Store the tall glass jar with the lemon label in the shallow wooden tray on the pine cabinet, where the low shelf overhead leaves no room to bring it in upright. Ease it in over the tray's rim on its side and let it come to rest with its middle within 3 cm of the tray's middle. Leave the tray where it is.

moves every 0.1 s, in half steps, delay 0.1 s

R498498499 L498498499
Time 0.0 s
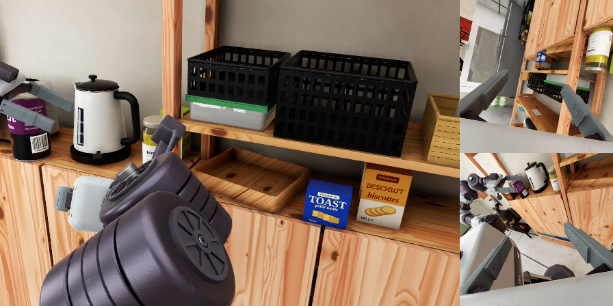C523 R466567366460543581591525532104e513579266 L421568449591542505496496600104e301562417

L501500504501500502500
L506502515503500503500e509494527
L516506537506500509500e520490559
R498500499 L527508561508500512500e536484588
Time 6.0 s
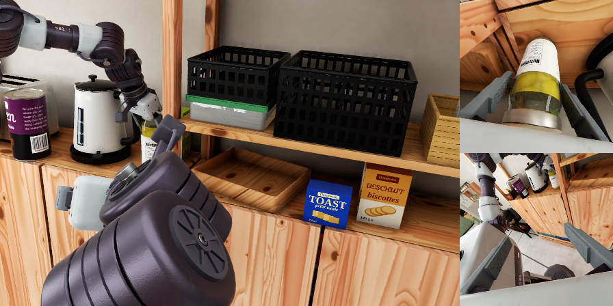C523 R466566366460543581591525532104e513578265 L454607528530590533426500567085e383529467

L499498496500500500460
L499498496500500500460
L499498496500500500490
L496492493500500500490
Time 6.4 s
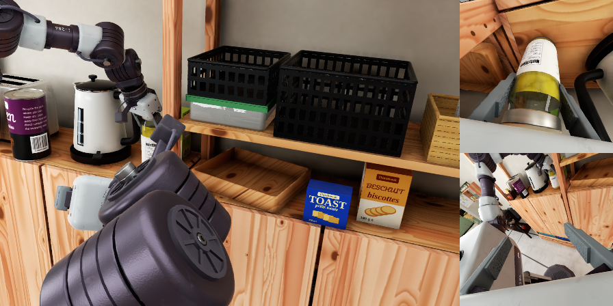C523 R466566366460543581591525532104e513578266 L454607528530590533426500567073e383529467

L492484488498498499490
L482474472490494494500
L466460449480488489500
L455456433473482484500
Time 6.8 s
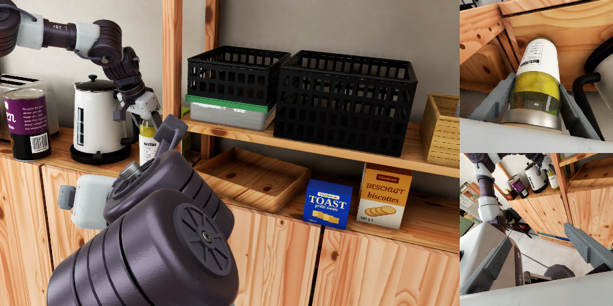C523 R467567367460543581591526532104e513578265 L452606526530591530424504565073e381529467

L449454427469478484500
L454464430469478484500
L462472436469478484500
L469480440468478482500
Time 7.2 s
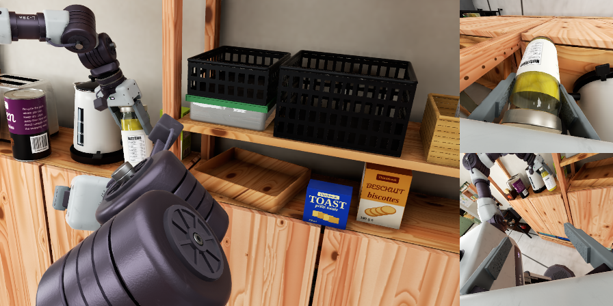C523 R466566366460543581591525532104e513578265 L442599511538591514417527548073e363531465

L474480441468478482500
L476482442468478482500
L478482442468476482500
L482482443468476482500
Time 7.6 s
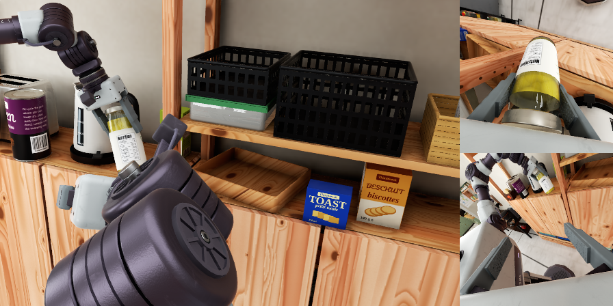C523 R467567367460543581591526532104e513579266 L438598503546589502415543530073e354537465

L489484443468476482500e459568515
L496486445468478482500e465574518
L501488450468478482500e470578518
L506488453468476482500e472570512
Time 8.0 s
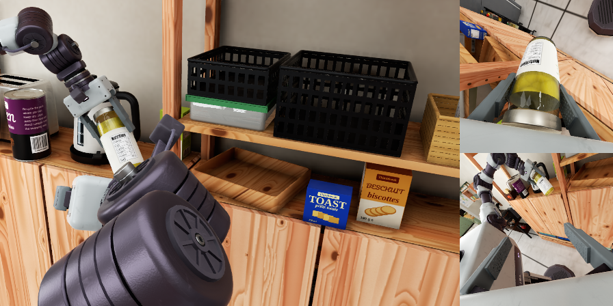C523 R466566366460543581591525532104e513579265 L436596492558581492419558503073e342553468

L510490454466476482500e472558505
L519490454466476482500e476552502
L522492453469476484500e480548501
L529494455469476484500e484542500
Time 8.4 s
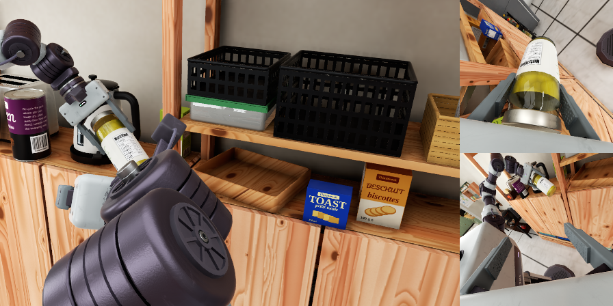C523 R466567366460543581591525532104e513579265 L440596484569571486428565477073e337564469

L537494459469476484500
L545496461469474484500
L554498463469474486500
L562500462467474486500
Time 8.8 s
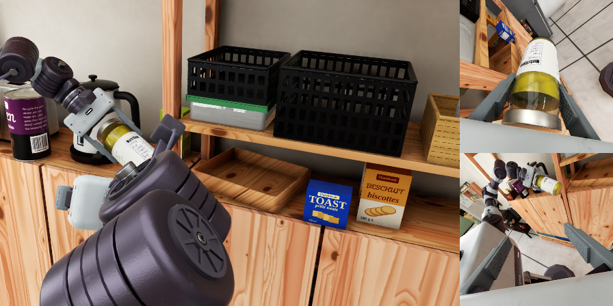C523 R466567366460543581591525532104e513579265 L449597477577562486440564451073e336569469

L573500464467474486500
L581502464467474486500
L588500464470474487500
L596502464468474488500
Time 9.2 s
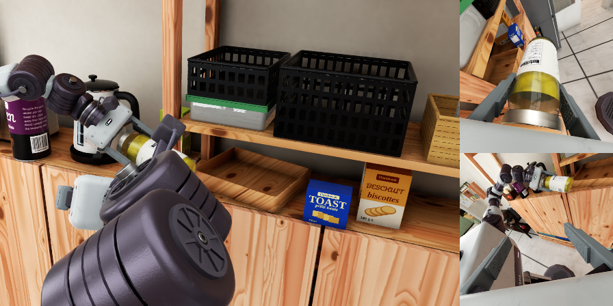C523 R466566366460543581591525532104e513578265 L462599472583554488454556431073e341573473

L604502462468474490500
L608504463466476490500
L612502462466474490500
L614504461466474490500
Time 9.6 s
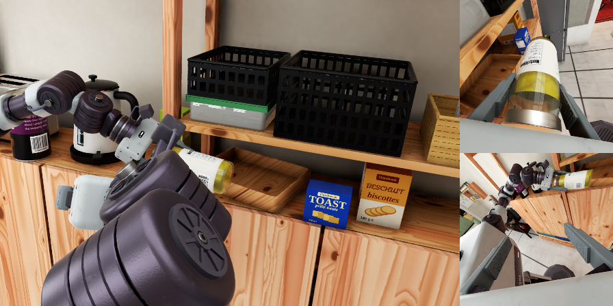C523 R466567367460543581591525531104e513578265 L486602466588547494473539412073e367587483

L613502459467474492500
L609502458467476492500
L603500460466476490500
L590500463468476490500
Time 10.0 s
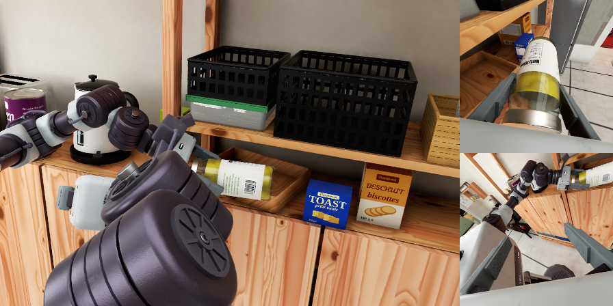C523 R467567366460543581591525532104e513578265 L505604460590544499488521403073e387594485

L570498469470476489500
L548496477475480490500
L525494487483484490500
L509490494490490492500
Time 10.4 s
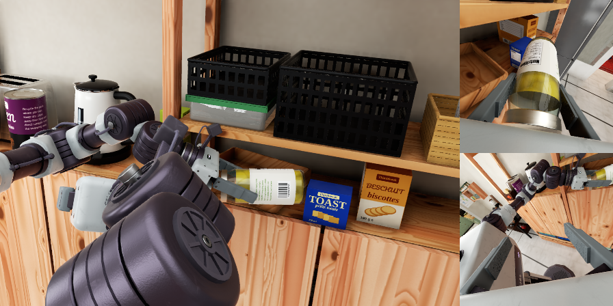C523 R467567366460543581591525532104e513578265 L520606455591540505505502400073e406600481

L499490496496496493500
Le496504501
hold
L495492497501500496500
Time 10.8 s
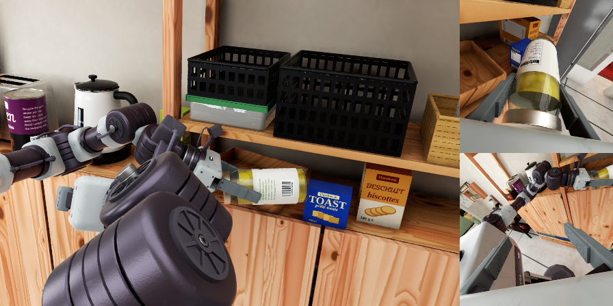C523 R466567366460543581591525532104e513578265 L520605455592539506507500400073e406601481

L497492497
hold
hold
L494500502500498500500
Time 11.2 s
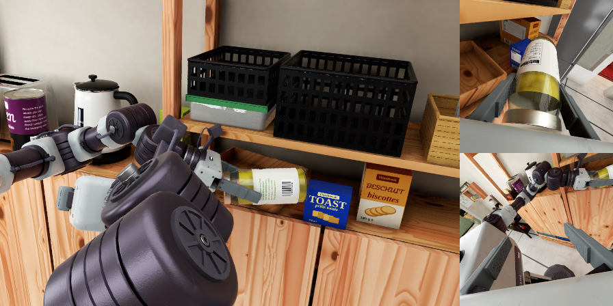C523 R467567366460543581591525532104e513578266 L520606455592539506507500400073e406601481

L495510512501492502500
L497514534501480502500
L500512554499470498500
L500504568500464492500
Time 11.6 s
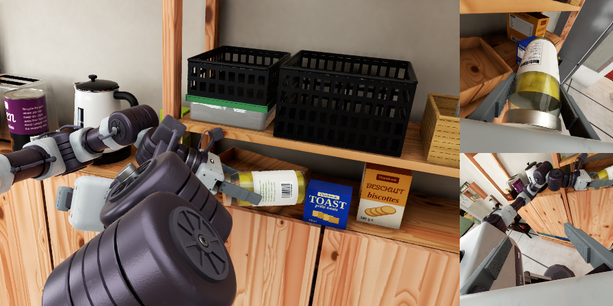C523 R466567366460543581591525532104e513578266 L520609459590541514515500401073e407601481

L499498573501462489500
L497490573505460486500
L499486573506460484500
L498484571508462483500e502516493
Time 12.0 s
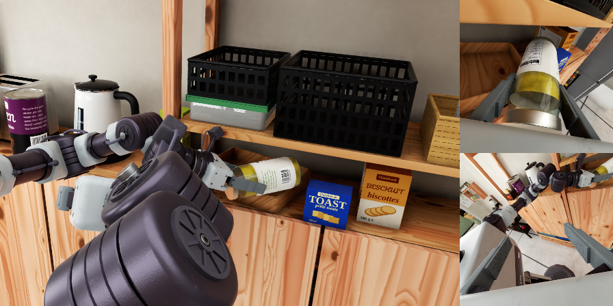C523 R467567366460543581591525532104e513578266 L521609476585534541544499410073e409604479

L497482575508462483500e499508496
L496482578510462485500e499500498
L492482579511462487500e502490499
L492482577510464489500e509474502
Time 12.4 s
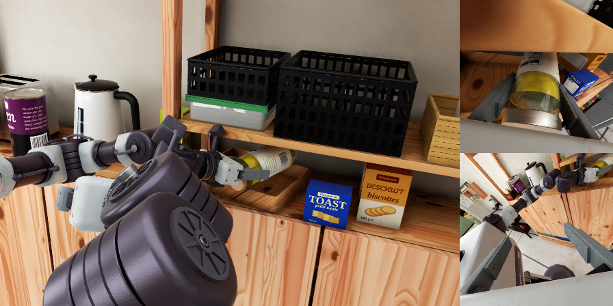C523 R467567366460543581591525532104e513578265 L521608492573524563565499424073e409605479

L491486575508466490500e518464499
L493496566503468495500e529472494
L494504555500472500500
L496518540493478506500
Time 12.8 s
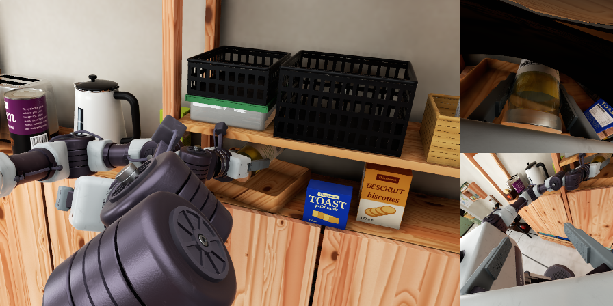C523 R466566366460543581591525532104e513578266 L521608506558522578581498441073e414602478

L497532526488486509500
L497538511482492511500
L495538503482496511500
L493534498486498508500
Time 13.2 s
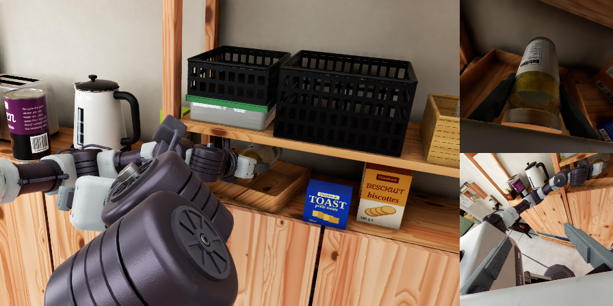C523 R467567366460543581591525532104e513578265 L521616511550534579585498447073e418610475

L495528495489500507500
L496518493495500503500
L496508493499500502500
hold
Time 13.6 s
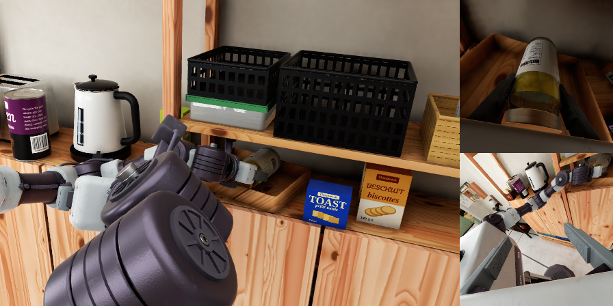C523 R467567366460543581591525532104e513578265 L520623511548544576585499448073e421617470

L495494495
hold
hold
L497498497499500502529
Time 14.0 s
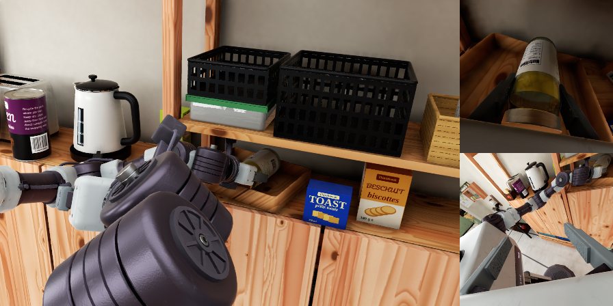C523 R466567366460543581591525532104e513578265 L520623511548543576585499448073e421617470

hold
hold
hold
hold
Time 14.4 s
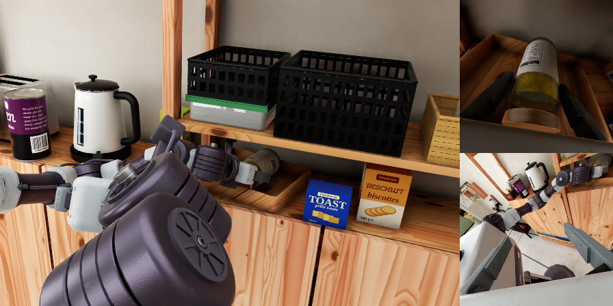C523 R466566366460543581591525532104e513578265 L520623510547544576585500448095e422617470

hold
hold
hold
L494494493502502499500
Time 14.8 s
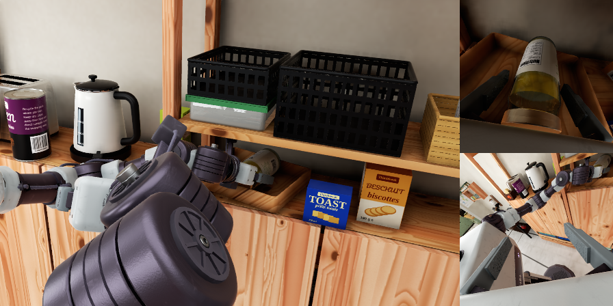C523 R467567366460543581591525532104e513578265 L520623511547544576585500448102e422617470

L490488484504504499500
L483478474506508498500
L477468463509510495500
L477456452512510492500
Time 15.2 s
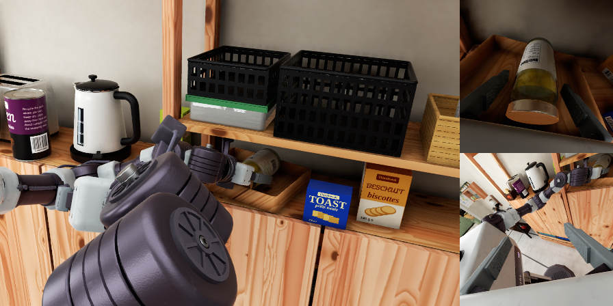C523 R467567366460543581591525532104e513578265 L518619506551541576583501444102e419619470

L481448443514510490500
L486440431513514488500
L495434419515520488500
L504434406515526488500
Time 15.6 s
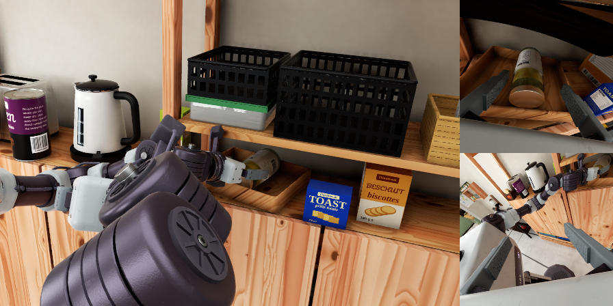C523 R466567366460543581591525532104e513578265 L516609494561529574577500436102e416620471

L510438400513532488500
L515444394511538487500
L513448393511540487500e501492502
L507454397509540487500e500490506
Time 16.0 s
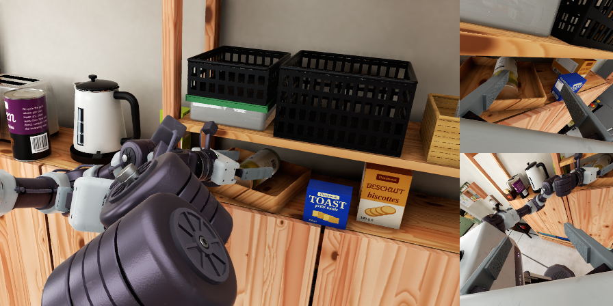C523 R467567366460543581591525532104e513578265 L518599476576519562563501422102e416622470

L499462405506538490500e499498504
L496474422504534491500e488500501
L493484442503526495500e487500506
L493492465501516498500e491500505
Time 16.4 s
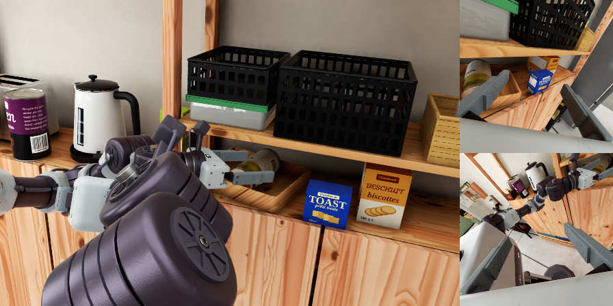C523 R466567366460543581591525532104e513579265 L519594458591511541541501409102e415621471

L493494483e498498501
hold
hold
hold
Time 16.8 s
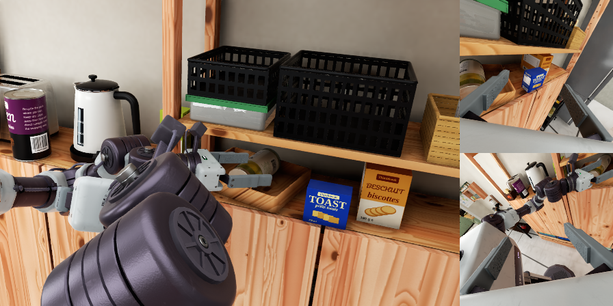C523 R466567366460543581591525532104e513578265 L519593456592511538538501408102e414621471

hold
hold
L494494500
hold
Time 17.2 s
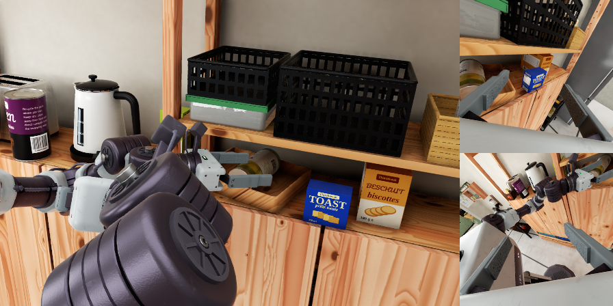C523 R466566366460543581591525532104e513578265 L519593456592511538538501408102e414621471

L494494500
hold
hold
hold
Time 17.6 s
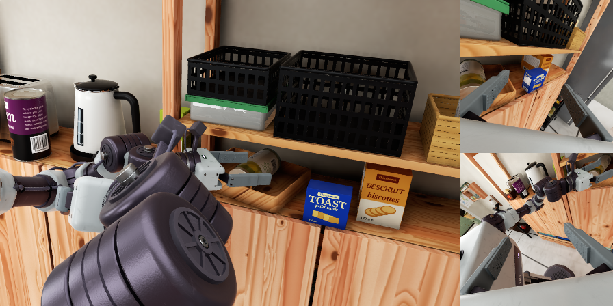C523 R466566366460543581591525532104e513578265 L518593457592511538538501408102e414621471

hold
hold
hold
hold
